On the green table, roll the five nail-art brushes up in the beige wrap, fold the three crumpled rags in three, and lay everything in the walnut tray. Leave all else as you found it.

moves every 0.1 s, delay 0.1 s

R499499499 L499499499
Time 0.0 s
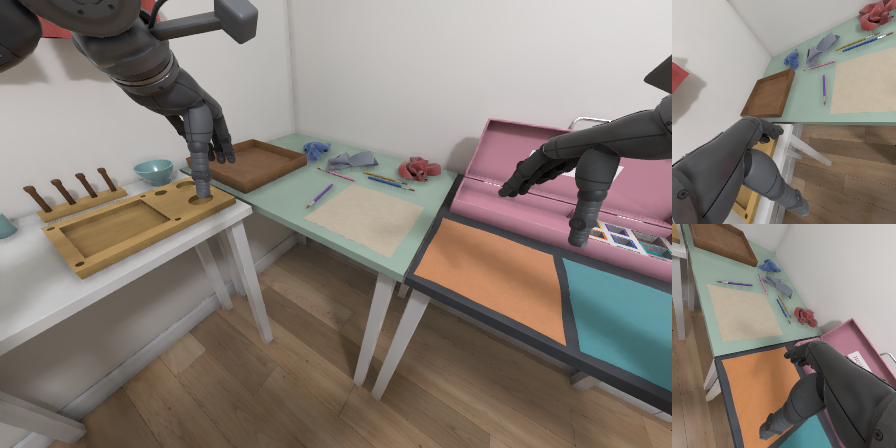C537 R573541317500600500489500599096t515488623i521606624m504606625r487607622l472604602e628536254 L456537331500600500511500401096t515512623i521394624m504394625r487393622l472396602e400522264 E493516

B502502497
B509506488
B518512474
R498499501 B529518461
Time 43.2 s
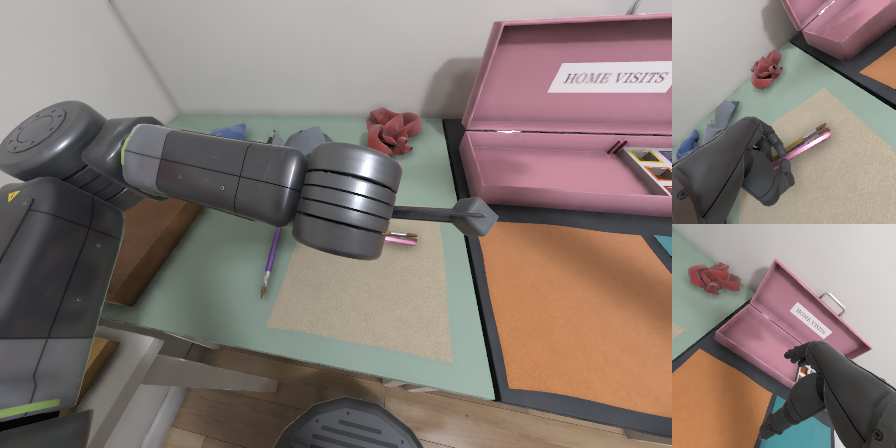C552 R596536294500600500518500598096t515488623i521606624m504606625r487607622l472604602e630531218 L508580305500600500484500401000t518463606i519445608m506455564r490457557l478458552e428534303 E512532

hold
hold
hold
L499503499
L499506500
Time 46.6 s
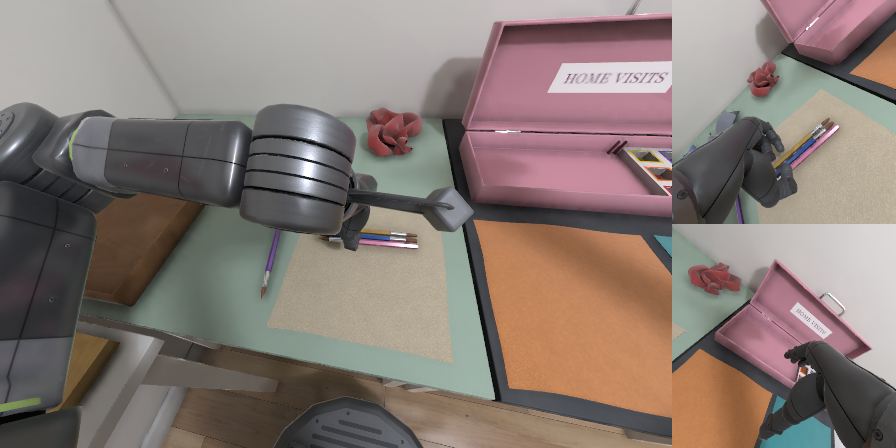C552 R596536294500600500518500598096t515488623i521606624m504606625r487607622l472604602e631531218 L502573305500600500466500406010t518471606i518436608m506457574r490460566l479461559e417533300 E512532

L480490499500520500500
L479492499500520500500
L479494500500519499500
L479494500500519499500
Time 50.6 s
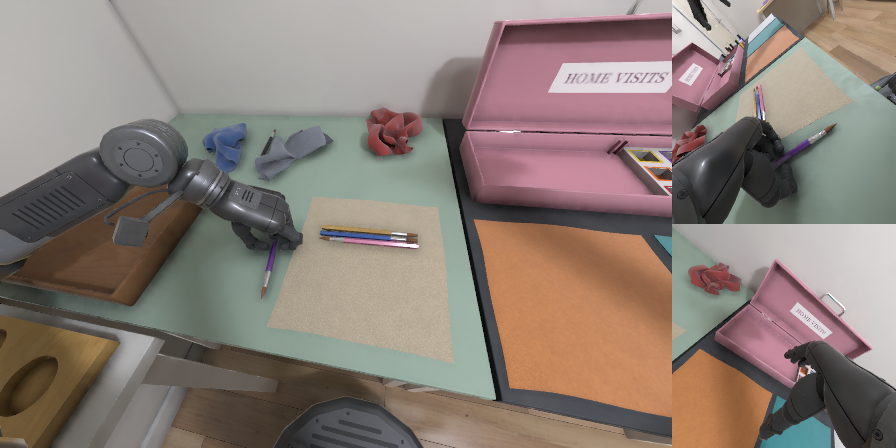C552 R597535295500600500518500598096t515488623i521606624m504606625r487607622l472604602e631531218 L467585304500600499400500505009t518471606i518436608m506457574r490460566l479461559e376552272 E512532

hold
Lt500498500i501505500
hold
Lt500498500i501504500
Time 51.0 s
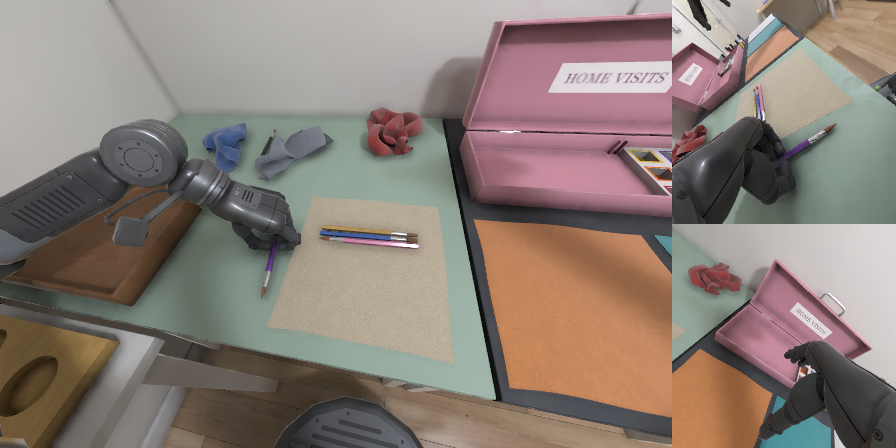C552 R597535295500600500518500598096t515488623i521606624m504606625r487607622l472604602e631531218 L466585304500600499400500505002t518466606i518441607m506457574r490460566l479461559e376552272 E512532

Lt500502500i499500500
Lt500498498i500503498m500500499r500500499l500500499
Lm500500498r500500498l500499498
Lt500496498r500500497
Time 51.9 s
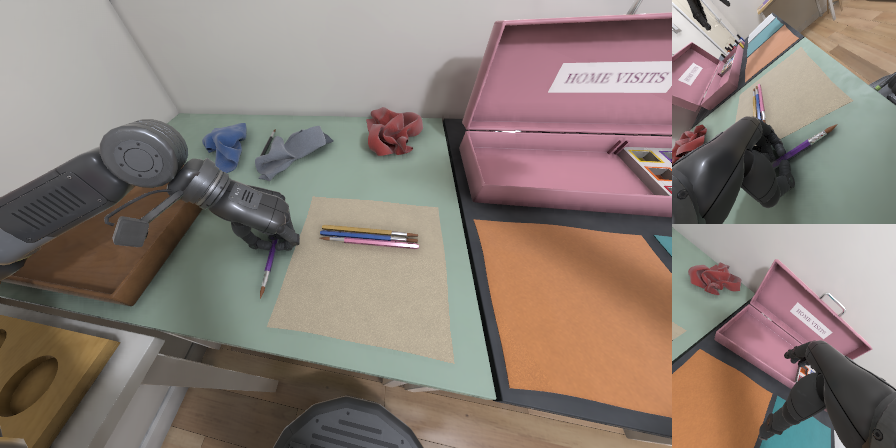C552 R597535294500600500518500598096t515488623i521606624m504606625r487607622l472604602e631531218 L466585304500600499400500505000t518465605i519444607m507457571r490459563l479460557e376552272 E512532

L500492500
L500489499
L500488499t501496499i501504499
L499489499i501505498m500500499r499500499l500500499
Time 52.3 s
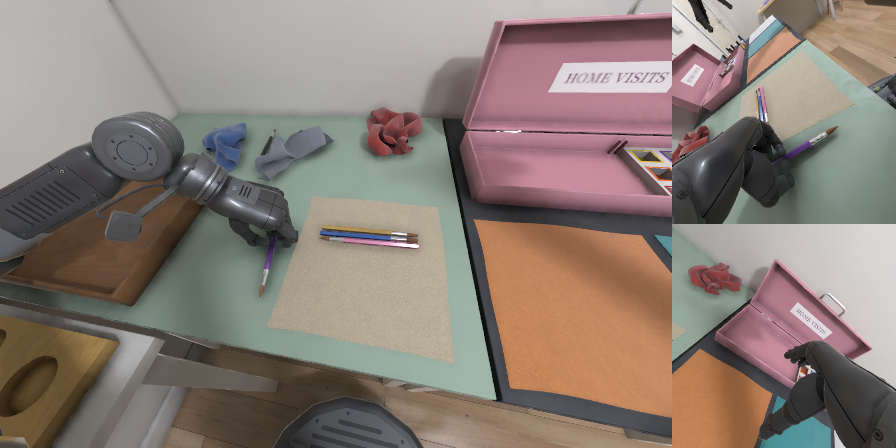C552 R597535294500600500518500598096t515488623i521606624m504606625r487607622l472604602e631531218 L467582304500600500400500505000t518464605i519444607m507457570r491459563l479460557e377551273 E512532

L499489500t501495499
L500489499t500494498i501506497m500499499r500500498
L501488499500499500500t500493497i501507496m500499499l501500499
L502486499500493500500i501508496m500500498e500492500
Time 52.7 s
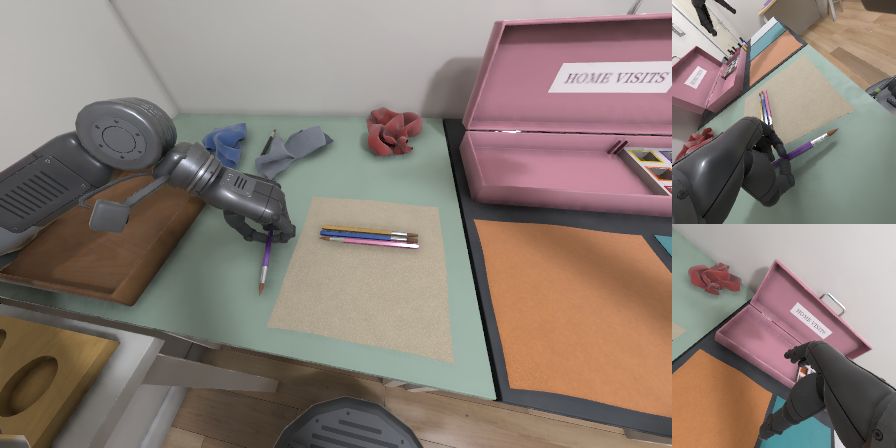C552 R597535294500600500518500598096t515488623i521606624m504606625r487607622l472604602e631531218 L467578304500600499400500505000t518464606i519445608m507456569r490459561l478460556e377550273 E512532

L504484500500486500500t501492496r500499499l500499499
L508484500501482500500t501491496i502509495l500499499
L512486500500481500500
L515489500500482500500t501490495i502510494m500499499r500500499l500500499
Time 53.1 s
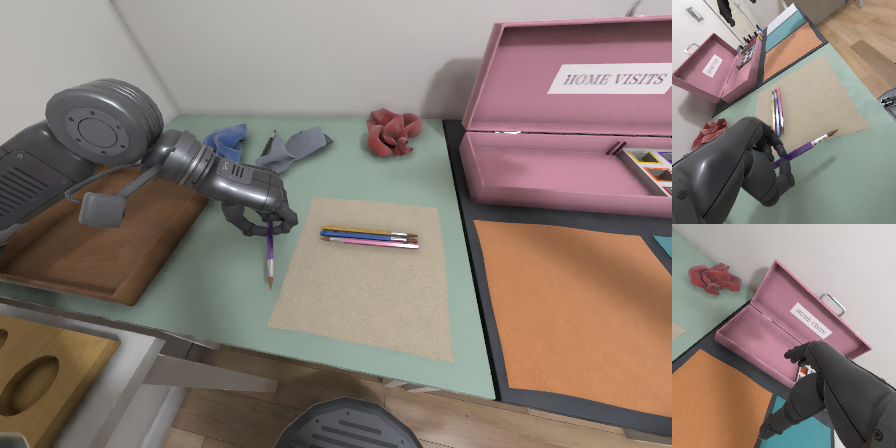C552 R597536295500600500518500598096t515488623i521606624m504606625r487607622l472604602e631531218 L469573305500600500401500487000t518464606i519445608m507457567r490458560l478459555e377548274 E512532

L516491500500482500500
L516493500501482500500t501489494i502511493m500499498r500500498l500500499
L517494500501482499500
L517495500500482499500t501488493i503512492r499499499l500499499
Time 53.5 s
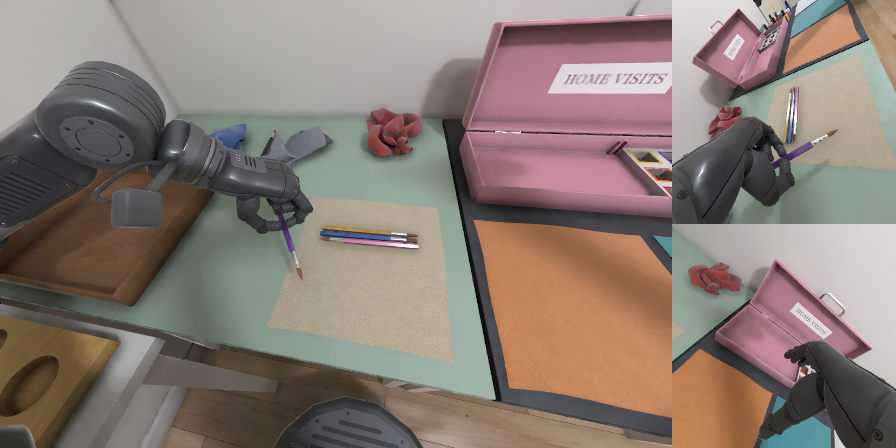C552 R597536295500600500518500598096t515488623i521606624m504606625r487607622l472604602e631531218 L476570305500600500408500460000t518464606i519445608m507455566r490458558l478459553e381544278 E512532

L518496500500481500500
L518496500500481500500t501486492i503513491m500500499r500499499l500500499e517488516
L518497500500481500500
L518498500500482500500i503515490m500500498r500499499l501500499
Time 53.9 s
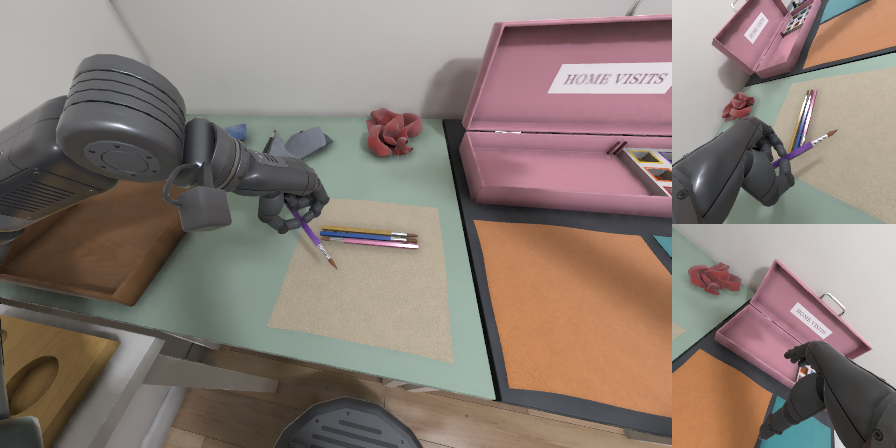C552 R597536295500600500518500598096t515488623i521606624m504606625r487607622l472604602e631531218 L482569306500600500419500441000t518464606i519445608m507455565r490458558l478459553e386542283 E512532

L518499500500482500500t502485491r500500499
L518500500501481500500
L517500499501481500500
L518501499500481500500
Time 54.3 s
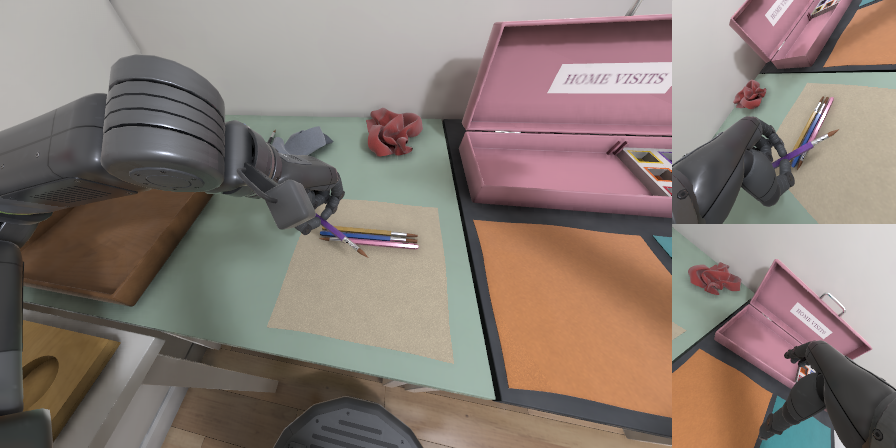C552 R597536295500600500518500598096t515488623i521606624m504606625r487607622l472604602e631531218 L489569306500600500437500422000t518464606i519445608m507455563r490457557l479459552e395538290 E512532

L517502500500482500500
L517503501500482500500
L517504500500482500500e532489513
L516506500500481500500
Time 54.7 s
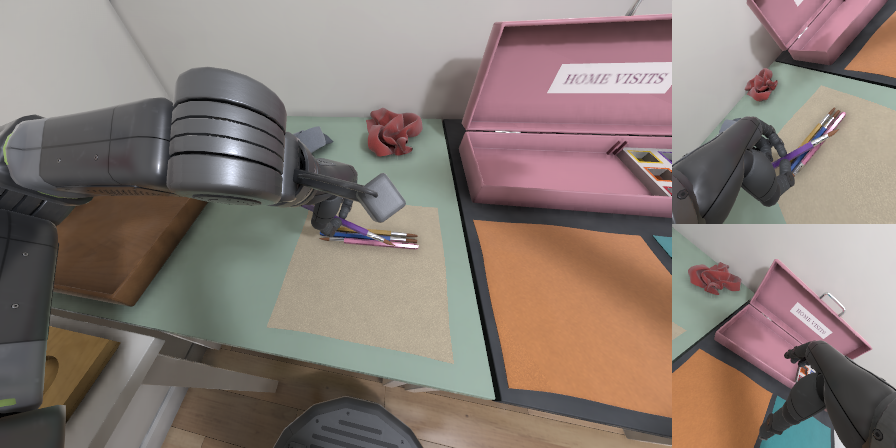C552 R597536295500600500518500598096t515488623i521606624m504606625r487607622l472604602e631531218 L496570306500600500458500409000t518464606i519445608m507455563r490457557l479459552e407534296 E512532

L516506500501481500500
L515509500500483500500
L513510500500487499500
L509513499500492499500
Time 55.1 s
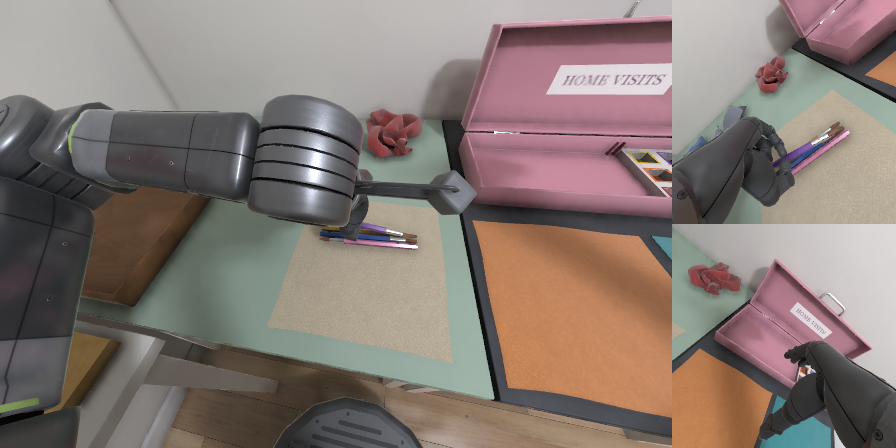C552 R597536295500600500518500598096t515488623i521606624m504606625r487607622l472604602e631531218 L503574307500600500481500402000t518464606i519445608m507455563r490457557l479459552e420531301 E512532

L506514499
L503510499
hold
L499499500500500500500
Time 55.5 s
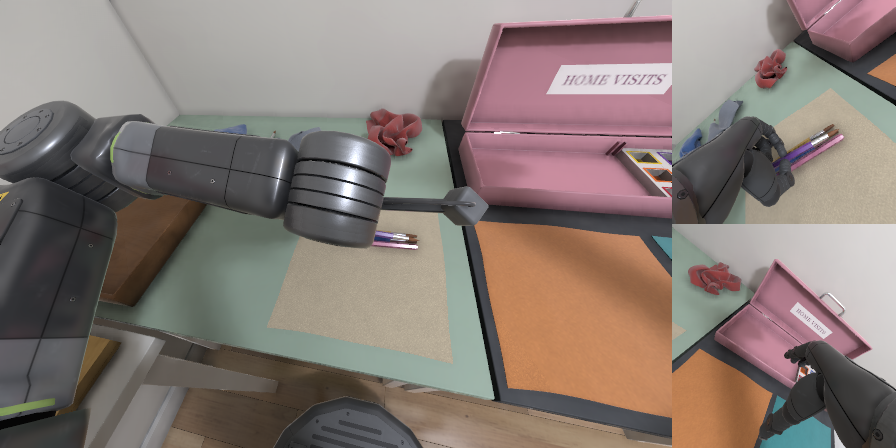C552 R596536295500600500518500598096t515488623i521606624m504606625r487607622l472604602e631531218 L505578307500600500485500401000t518464606i519445608m507455563r490457557l479459552e425533303 E512532

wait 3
L499503499
L499507499
L499510499
L499508499
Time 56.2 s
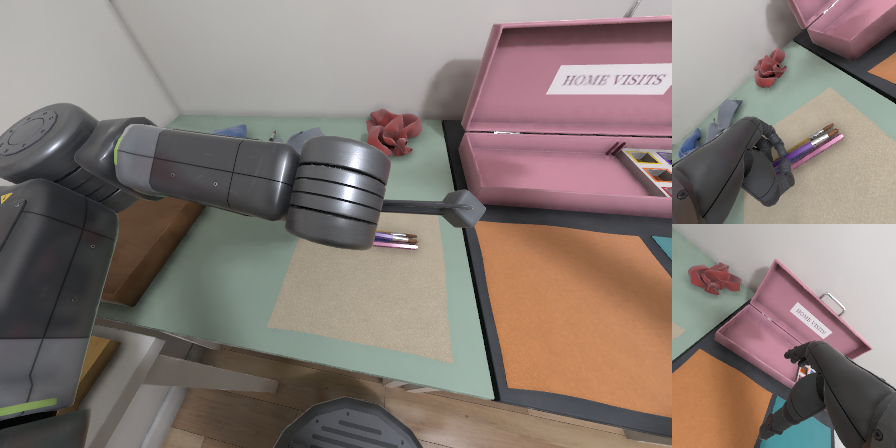C552 R597536295500600500518500598096t515488623i521606624m504606625r487607622l472604602e631531218 L505580307500600500485500401000t518464606i519445608m507455563r490457557l479459552e425535303 E512532

L499505499
hold
hold
hold
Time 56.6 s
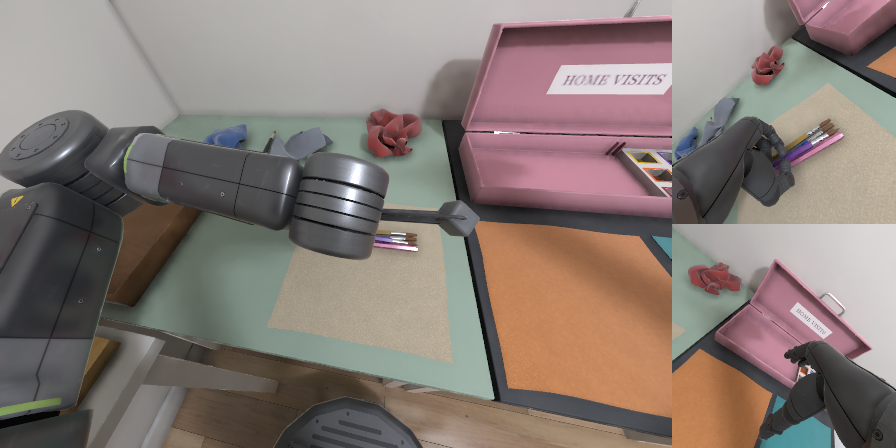C552 R597536295500600500518500598096t515488623i521606624m504606625r487607622l472604602e631531218 L505582307500600500485500401000t518464606i519445608m507455563r490457557l479459552e425536303 E512532

hold
hold
hold
Lt501492496i501508495
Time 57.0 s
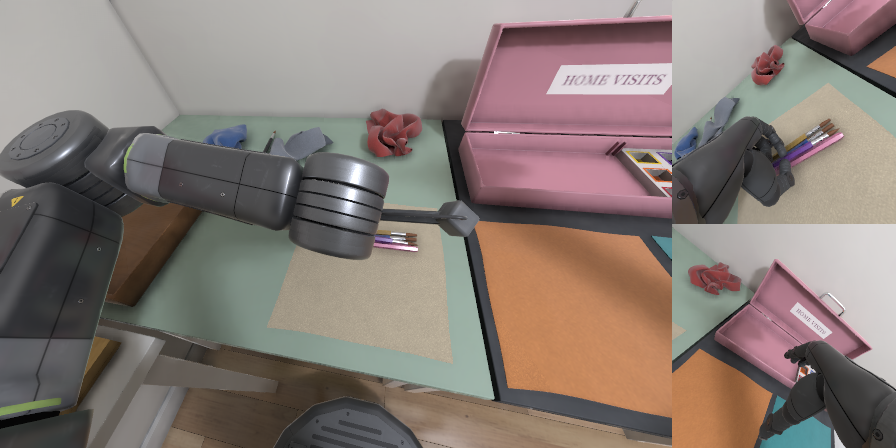C552 R597536295500600500518500598096t515488623i521606624m504606625r487607622l472604602e631531218 L505582307500600500485500401000t518464606i519445608m507455563r490457557l479459552e425536303 E512532

Lt501500500i500501500
Lt500501500i500499500
Lt500502500i500498500
Lt500502500i500497500
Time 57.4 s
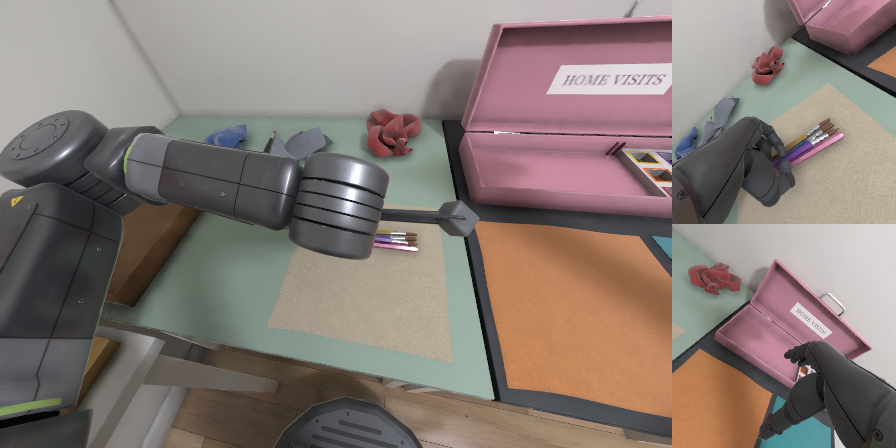C552 R597536295500600500518500598096t515488623i521606624m504606625r487607622l472604602e631531218 L505582307500600500485500401000t518465607i519444608m507455563r490457557l479459552e425536303 E512532

L499499499t500503500i500497500
Lt499506500i499492499m500501504r500501502l500501502
Lt500504500m500500506r500503504l500501503
Li499495500m500500506r500502506
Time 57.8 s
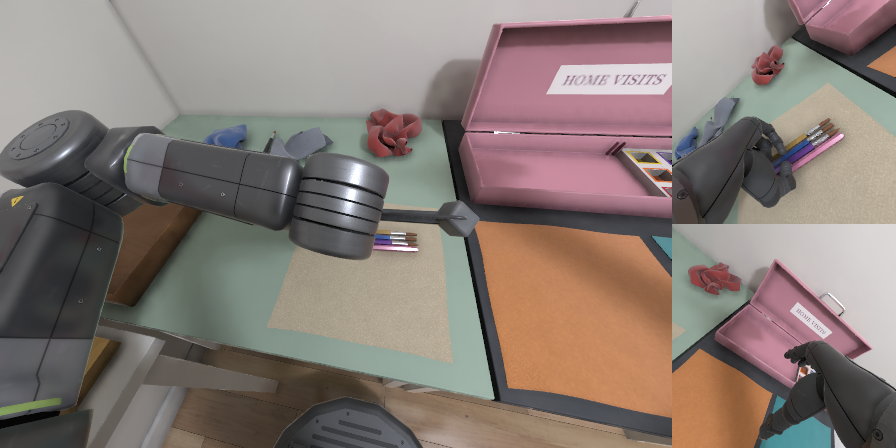C552 R597536295500600500518500598096t515488623i521606624m504606625r487607622l472604602e631531218 L505582307500600500485500401007t518469606i519438608m507456565r490458558l478459553e425536303 E512532

Lt500501500m499500506r500500504l501502503
Lm499501505r500500503l501502503
Lr500500502l501501503
Lm500500502r500500502l500500502
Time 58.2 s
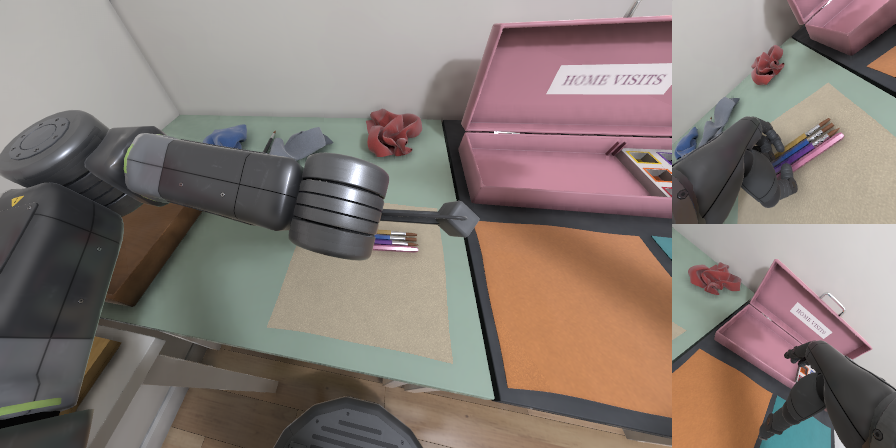C552 R597536295500600500518500598096t515488623i521606624m504606625r487607622l472604602e631531218 L505582307500600500485500401010t518471606i518435608m506456572r490459563l479461556e425536303 E512532

Lr500500502
Lr500500502l500500502
L498497500
L495486504
L492474509500499500500e490487496
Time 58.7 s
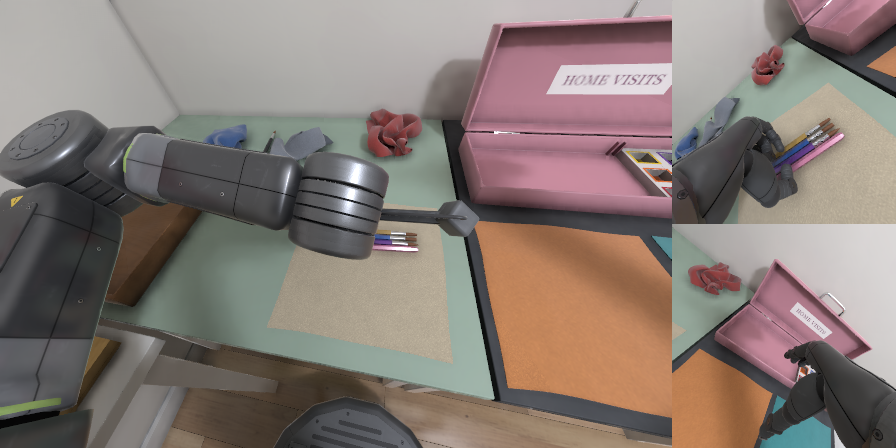C552 R596536295500600500518500598096t515488623i521606624m504606625r487607622l472604602e631531218 L505581307500600500485500401010t518471606i518435608m506456574r490460566l479461560e424535303 E512532

L487469516500494499500e488484494
L483472520500489499500e488486494
L480477524501485499500e489491495
L479480525501483499500e490484493
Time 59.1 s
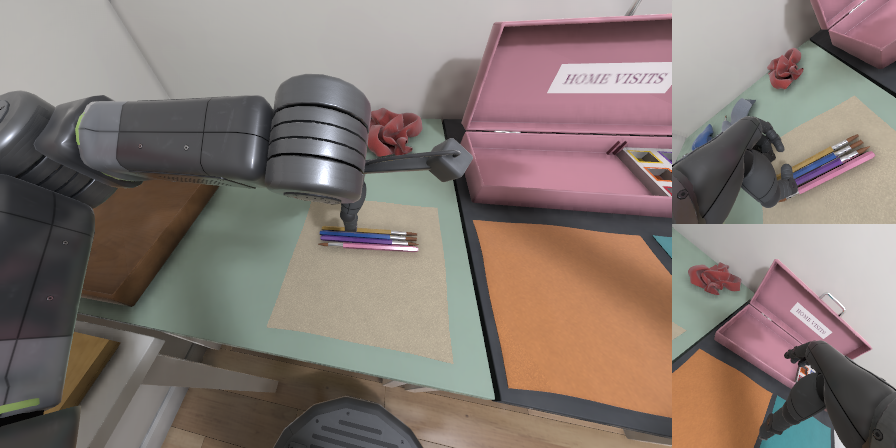C552 R596536295500600500518500598096t515488623i521606624m504606625r487607622l472604602e631531218 L499570315501600500498501400010t518471606i518435608m506456574r490460566l479461560e420530300 E512532

L478483526501482499500e490482492
L477484528501482499500e491483492
L476487528501482499500e492484492
L476489528502482499500e494486493
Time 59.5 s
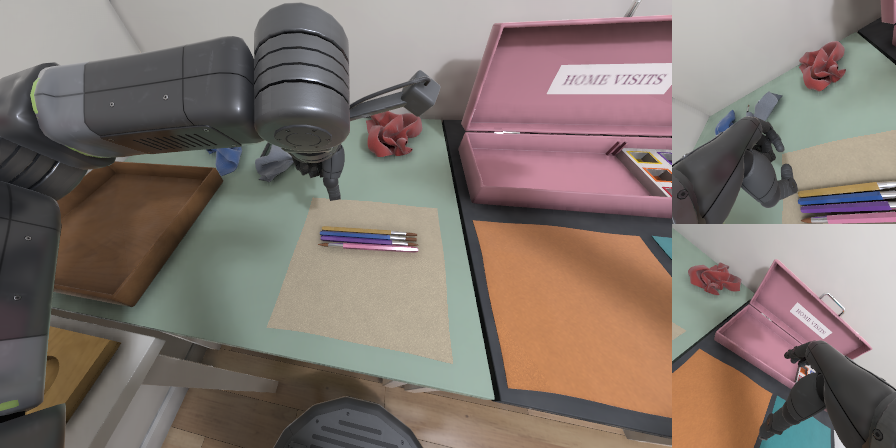C552 R597536295500600500518500598096t515488623i521606624m504606625r487607622l472604602e631531218 L491564326502600502522501402010t518471606i518435608m506456574r490460566l479461560e416523297 E512532

L477489529502482499500e495491495
L476489529501482499500e498495498
L476492529501482499500e500491496
L476493529501482499500e502489496
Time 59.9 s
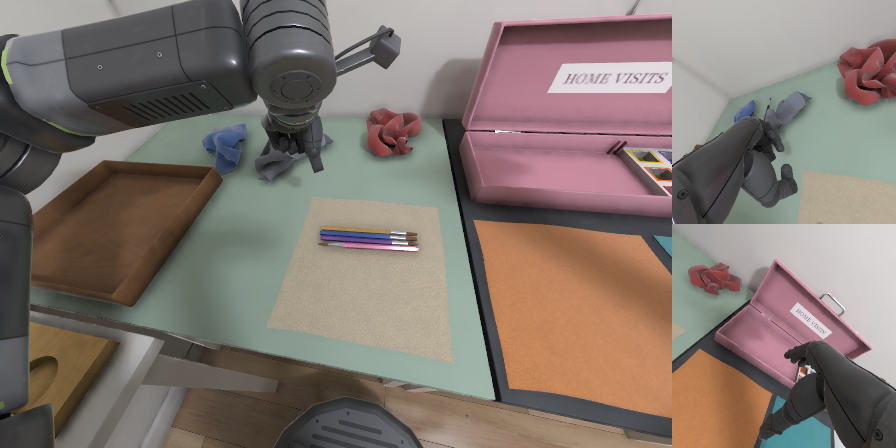C552 R597536294500600500518500598096t515488623i521606624m504606625r487607622l472604602e631531218 L483561336503600503542502409010t518471606i518435608m506456574r490460566l479461560e414520296 E512532

L477494529502482499500
L476495529502482499500
L476496529502482499500
L476497530501482499500
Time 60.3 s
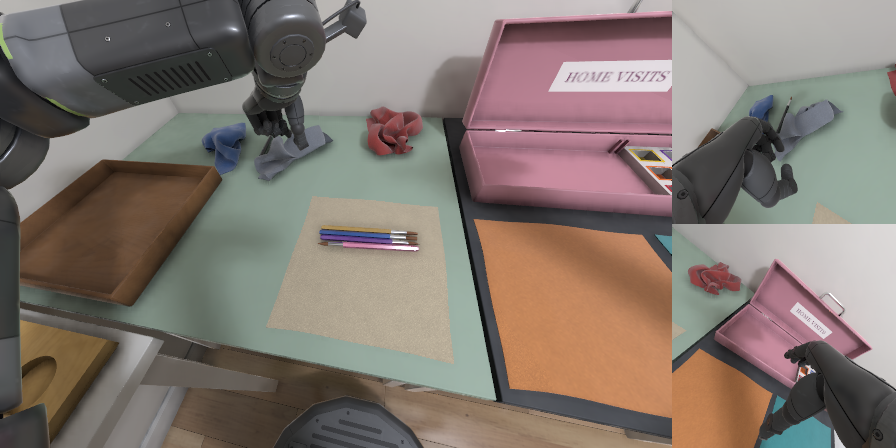C552 R596535294500600500518500598096t515488623i521606624m504606625r487607622l472604602e631531218 L472558349503600506566503425010t518471606i518435608m506456574r490460566l479461560e415517295 E512532

L477499529501482499500
L477500530501482499500
L477501530502482499500e513502505
L477503530502482499500
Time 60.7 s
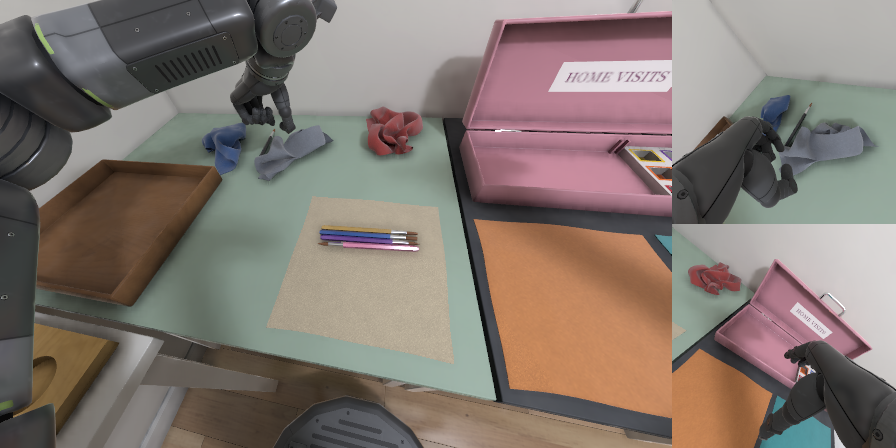C552 R596535294500600500518500598096t515488623i521606624m504606625r487607622l472604602e631531217 L464559361503600508582502443010t518471606i518435608m506456574r490460566l479461560e419519297 E512532

L478504529502482499500
L478508529501482499500
L479510530501482499500
L480513529502482499500
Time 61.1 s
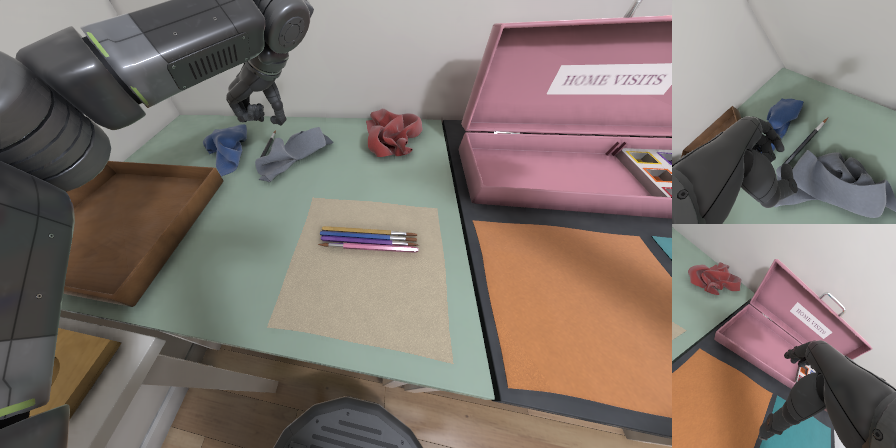C552 R597536295500600500518500598096t515488623i521606624m504606625r487607622l472604602e631531218 L456562372502600509593501462010t518471606i518435608m506456574r490460566l479461560e424522299 E512532

L482516527502482499500
L484520525502483499500
L487526521501487499500
L491528517501492500500
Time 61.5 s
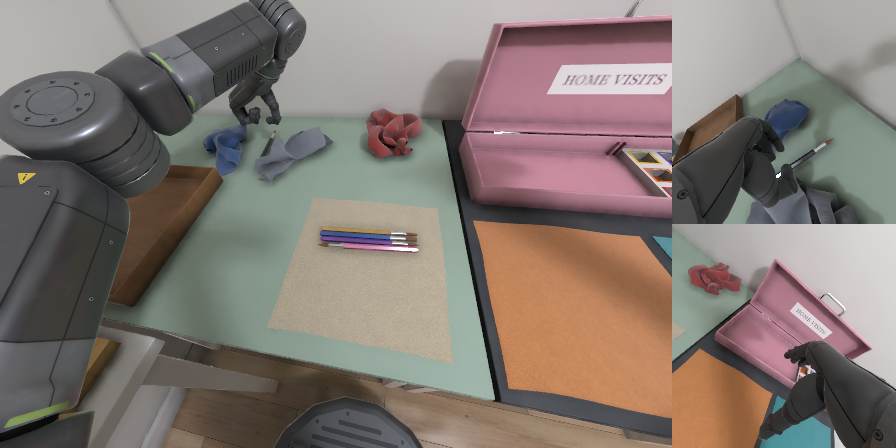C552 R597536295500600500518500598096t515488623i521606624m504606625r487607622l472604602e631531217 L450569383501599512599500485010t518471606i518435608m506456574r490460566l479461560e436528303 E512532

L495520509
hold
L498499499
hold
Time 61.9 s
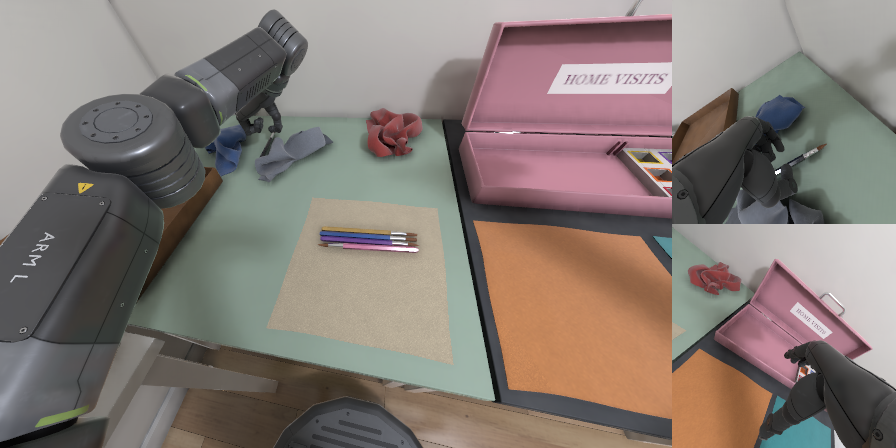C552 R597536294500600500518500598096t515488623i521606624m504606625r487607622l472604602e631531217 L448576387501599512599501490010t518471606i518435608m506456574r490460566l479461560e443534304 E512532

hold
hold
L498505498
L498511498
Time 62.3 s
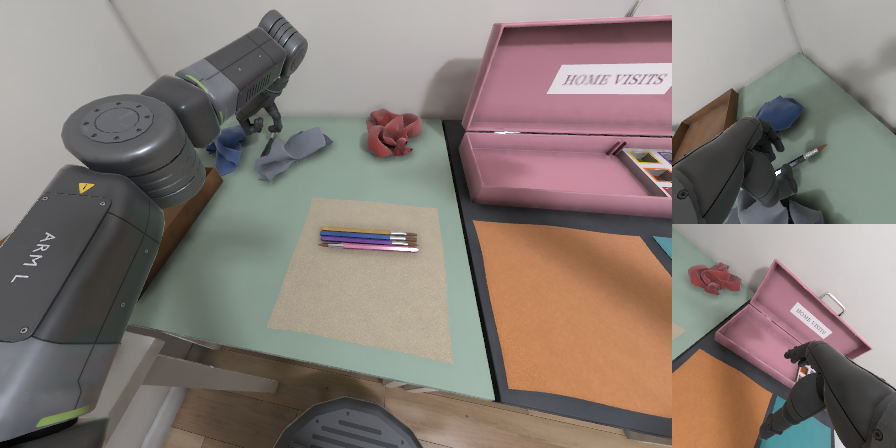C552 R597536294500600500518500598096t515488623i521606624m504606625r487607622l472604602e631531217 L448576387501599512599501490010t518471606i518435608m506456574r490460566l479461560e443534304 E512532

L497515499
L498515499
hold
L499503498
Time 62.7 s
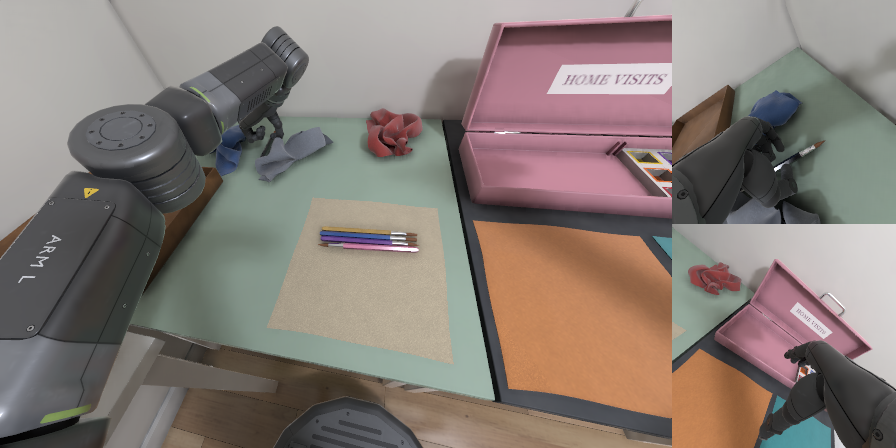C552 R597536294500600500518500598096t515488623i521606624m504606625r487607622l472604602e631531217 L448582387501599512599501490010t518471606i518435608m506456574r490460566l479461560e441537305 E512532

hold
hold
hold
L499503499
L499506499
